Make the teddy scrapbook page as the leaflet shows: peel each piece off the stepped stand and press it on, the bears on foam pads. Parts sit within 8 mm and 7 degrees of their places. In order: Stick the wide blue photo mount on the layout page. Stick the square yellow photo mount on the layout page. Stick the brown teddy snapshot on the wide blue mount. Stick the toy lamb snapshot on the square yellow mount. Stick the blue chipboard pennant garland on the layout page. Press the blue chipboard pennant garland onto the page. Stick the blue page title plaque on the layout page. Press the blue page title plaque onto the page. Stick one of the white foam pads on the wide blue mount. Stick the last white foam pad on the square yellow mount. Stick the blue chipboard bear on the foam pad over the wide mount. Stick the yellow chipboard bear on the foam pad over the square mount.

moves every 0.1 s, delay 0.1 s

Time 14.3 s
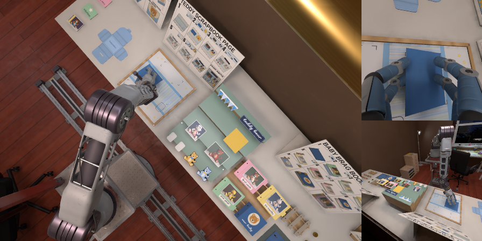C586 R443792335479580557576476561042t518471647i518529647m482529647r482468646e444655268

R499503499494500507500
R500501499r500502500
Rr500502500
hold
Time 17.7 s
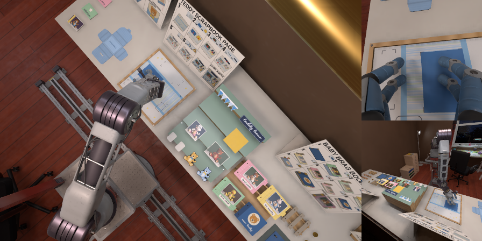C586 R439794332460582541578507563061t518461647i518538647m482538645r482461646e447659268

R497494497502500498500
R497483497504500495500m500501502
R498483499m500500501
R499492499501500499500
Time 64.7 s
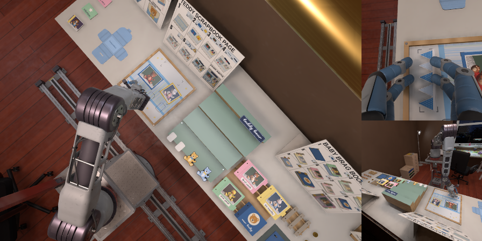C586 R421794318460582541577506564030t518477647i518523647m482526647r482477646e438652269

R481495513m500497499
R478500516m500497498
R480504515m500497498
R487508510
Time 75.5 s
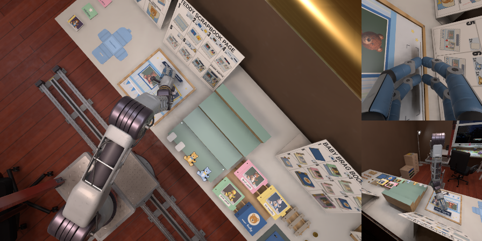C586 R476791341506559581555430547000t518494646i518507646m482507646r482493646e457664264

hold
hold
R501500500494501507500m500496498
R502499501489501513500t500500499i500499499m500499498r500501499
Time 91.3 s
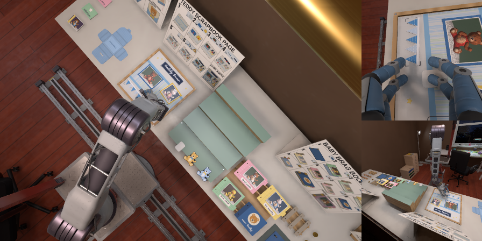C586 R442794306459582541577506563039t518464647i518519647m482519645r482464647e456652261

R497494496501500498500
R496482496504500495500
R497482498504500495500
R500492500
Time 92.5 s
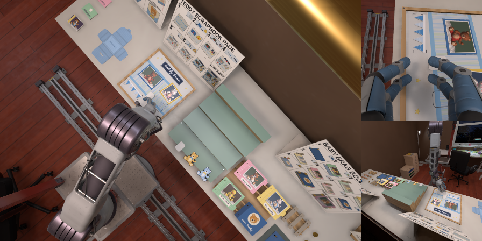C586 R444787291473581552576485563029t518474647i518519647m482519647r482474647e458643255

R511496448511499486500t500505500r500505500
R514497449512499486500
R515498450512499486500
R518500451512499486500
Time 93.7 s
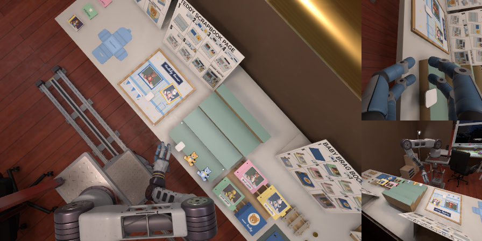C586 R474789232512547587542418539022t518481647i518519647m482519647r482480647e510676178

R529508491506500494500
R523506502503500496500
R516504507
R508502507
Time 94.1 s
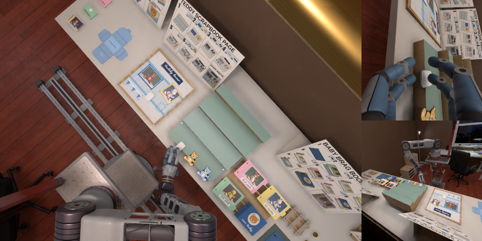C586 R484792230515541590537413534022t518481647i518519647m482519647r482480647e510679172

hold
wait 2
Rt500505500i500496500m500495500r500504500
Rt500506500i500494500m500493500r500506500
Rt500506500
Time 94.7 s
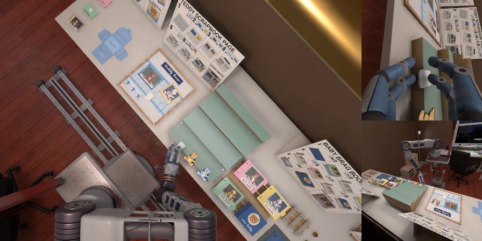C586 R485792232515542590537413534018t518483647i518518647m482517647r482482647e510678175

Rt500506500i500494500m500493500r500506500
Rt500506500i500494500m500493500r500506500
Rt500506499i500494499m500493499r500506499
Rt500506499i500494499m500494499r500506499
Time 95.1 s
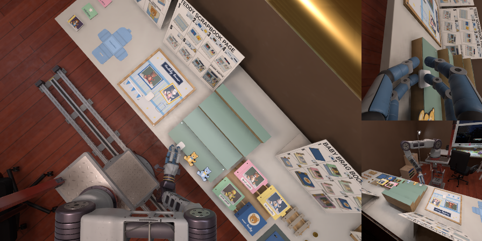C586 R485792232515542590537413534004t518491647i518511647m482509648r482489647e510678175

Ri500494500m500498499r500501500
R499496500t500502499i500497499m500493497r500504498
R499488499t500502498i500496497m500492496r500505497
R497479500499500500500i500496497m500493497r500505498
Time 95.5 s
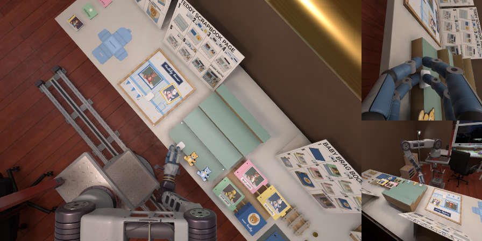C586 R485791232515542590537413534000t518494647i518507647m482507647r482491647e510676175

R493472502499500501500r500505498
R487475510499500501500i500497499
R479484521498500502500
R472493531498500503500
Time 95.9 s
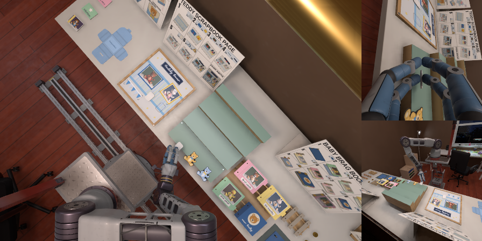C586 R482782233515543589538414535000t518494646i518507646m482506647r482490646e508668178

R468497536498501503500
R468499539497501504500
R469500542497501504500
R474501544497501504500
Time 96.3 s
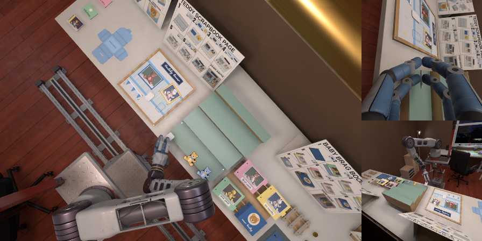C586 R468780250513548587543418538000t518494646i518507646m482506647r482491646e500667215

R479502547497501504500
R485502549497501503500
R491503550496501503500
R495505549496501504500
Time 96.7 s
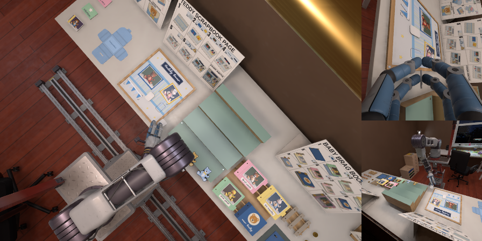C586 R460781270512552585548422541000t518494646i518507646m482506647r482491646e480661245

R497507547497501504500
R498512539498500503500
R499517526498500501500
R500520513
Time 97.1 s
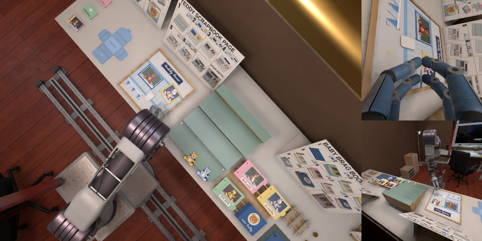C586 R459785289509556583552427543000t518494646i518507646m482506647r482490646e468659256

R500517504
R500511501
hold
R500501500
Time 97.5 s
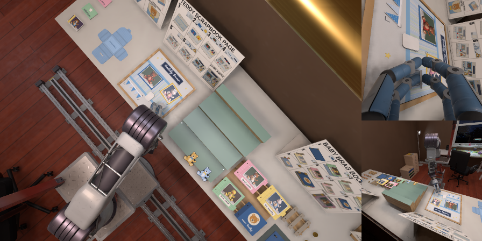C586 R459791291510556582552427544000t518494646i518507646m482506647r482490646e467664257

hold
hold
hold
R501500500497500504500t500501499i500498499m500496498r500504498
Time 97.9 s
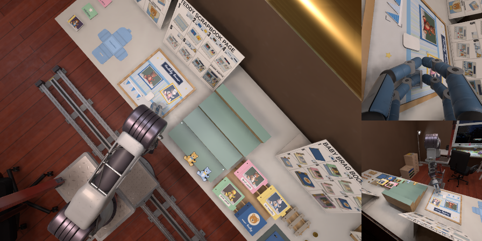C586 R459791291510556582552427544000t518494646i518507646m482506647r482490646e467664257

R502500501495500507500t500495500i500504500m500503499r500498499
R502499502494500508500t500489501i500510501m500510500r500492500
R501500502493500509500t500488501i500512501m500512500r500490501
R503499502490500512500m500511501r500490501
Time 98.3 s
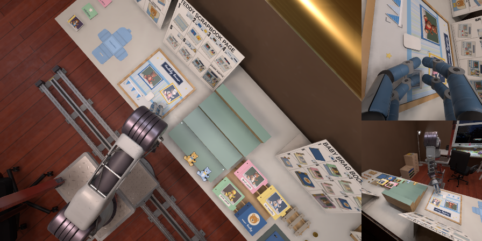C586 R459791291505561579558434548005t518489646i518510646m482509646r482489646e468660256

R504500503488500514500m500506500
R504501504487500515500r500496500
R503503503487499516500
R503504502486499516500
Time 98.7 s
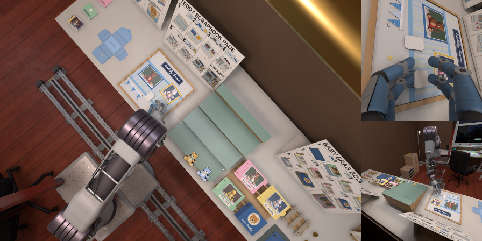C586 R460791292493572569569454556022t518481647i518519647m482519646r482479647e468652252

R504504502486500515500
R503505503486500515500r500501500
R503505503487500516500
R503505503487500516500r500502500
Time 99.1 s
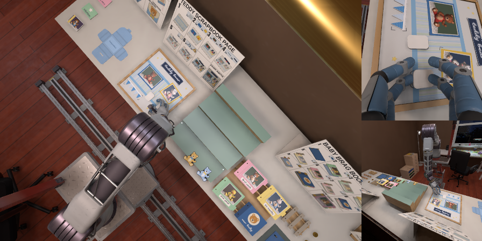C586 R461793293475580554576482563023t518481647i518520647m482519646r482478647e470649250

R503504502487500514500
R502503501491500509500r500502500
Rm500500501
R499503499r500503500
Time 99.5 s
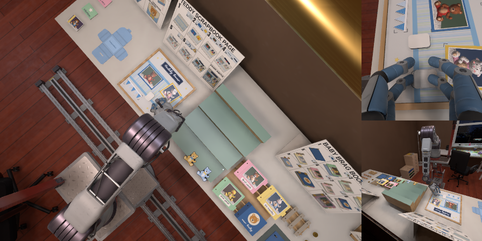C586 R463794294460582541577506563023t518481647i518520647m482519645r482479647e472652249

Rm500501502
hold
Rt500488500m500500499r500491500
Rt500484500m500500499
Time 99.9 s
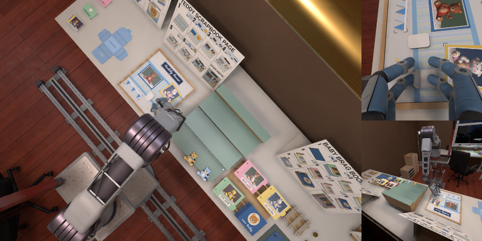C586 R463794294460582541577506563023t518481647i518520647m482518646r482479647e472652249

Rt500484500r500491500
Rm500501501r500490500
Rr500488501
Rr500487501
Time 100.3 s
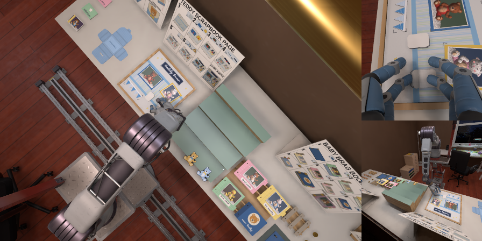C586 R463794294460582541577506563040t518463647i518520647m482517644r482475647e472652249

Rr500486501
Rr500492500
Rr500497500
Rr500500499
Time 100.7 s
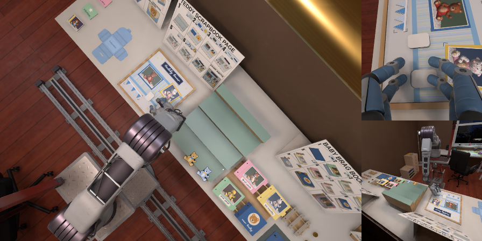C586 R463794294460582541577506563041t518463647i518520647m482517644r482462648e472652249

Rr500502500
hold
Rr500501500
hold
R497497498499500502500
R495493496
R489495491
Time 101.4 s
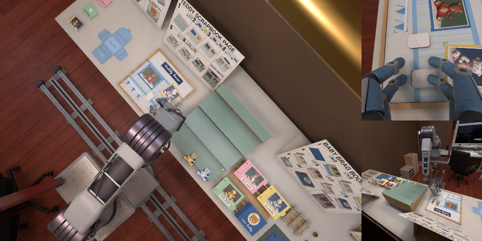C586 R462794293459582540577508563041t518463647i518520647m482518645r482463647e471651249

R484500486
R488506489
R495509495
R499509499
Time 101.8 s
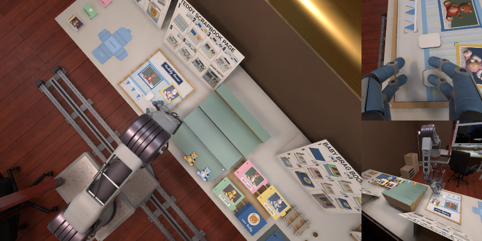C586 R457794289459582540577508563041t518463647i518520647m482518645r482463647e471651249

R499508499
hold
R498504498
R497492497502500498500
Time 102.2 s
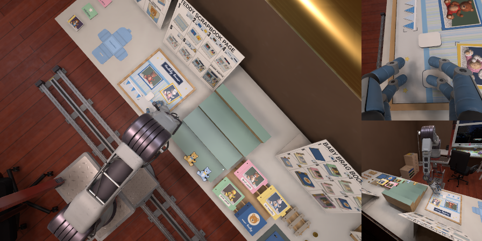C586 R458795289459582541577507564041t518463647i518520647m482515643r482463647e471652249

R496479497505500495500
R498480499504500495500
hold
hold
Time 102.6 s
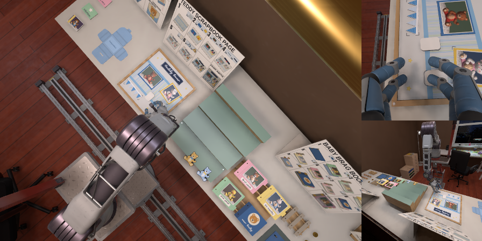C586 R457789288464582544577500564041t518463647i518520647m482518645r482463647e469645248

hold
R498497483503500497500t500502500m500501502r500502500
R497494466506500494500t500505500r500506500
R497492452508500491500t500509500m500501501r500509500
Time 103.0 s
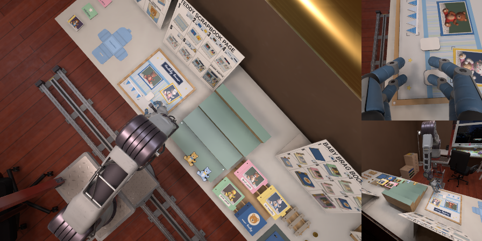C586 R456788284466582546577496564040t518464647i518520647m482519646r482464647e471643245

R500494448509500490500t500511500r500511500
R505494444509499489500t500511500r500512500
R510496445509499489500t500502499i500498499m500498499r500503499
R515498447510499488500t500506498i500489497m500489497r500511497
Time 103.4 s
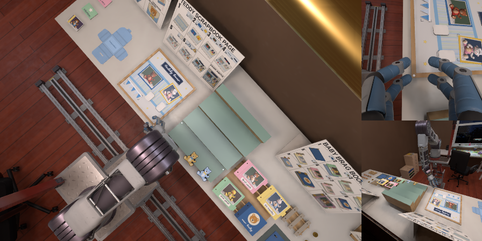C586 R457785262478580556575477563027t518476647i518520647m482519647r482476647e483642231

R520500449510499488500t500502500i500499500m500501500r500503499
R525501451509499489500t500503501i500502501m500503501r500504501
R530502454509500489500t500500501i500505501m500505501r500498501
R533504456509500489500t500505498i500493497m500492497r500509497
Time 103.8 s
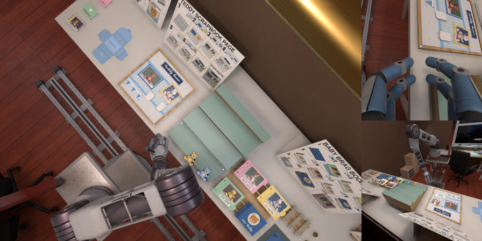C586 R467785240490574566568457559023t518479647i518517646m482518646r482480647e499649203

R535505458509499490500t500502500i500502500m500501500r500501500
R536505459509499490500
R537505459509500490500i500505502
R537505459509500490500
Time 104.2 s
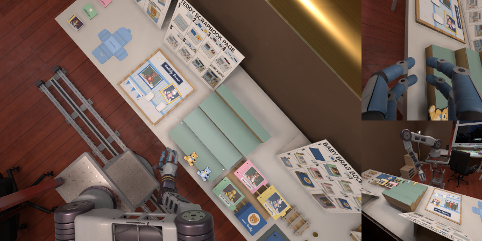C586 R482787222500566575560439552021t518481646i518518646m482518646r482482646e505656171

R537505459509500490500
R537506460509500490500
R537506460509500490500
R537506461509499490500
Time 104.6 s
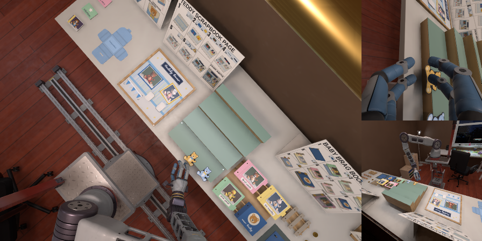C586 R495789207508556582551427545023t518481647i518519647m482519646r482481647e504661152

R536505464508500490500
R534505475506500492500
R531505487505500494500
R525505500
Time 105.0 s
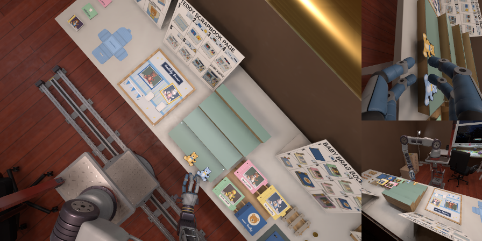C586 R512791192514544589539415536023t518481647i518519647m482519646r482481647e502670137

R517504507
R509502507
hold
R500500501
